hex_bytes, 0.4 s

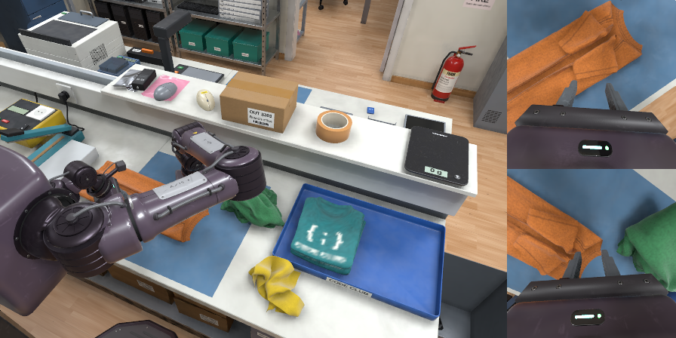R -191 883 749, -3 99 17, 98 0 18, 38. L -400 876 694, 38 90 20, 46 1 -89, 54. Base. Camera 975, -1 72 70, 100 1 0

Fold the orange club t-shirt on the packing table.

8638248E579B819AE6A84935A039519478C0572937800800800
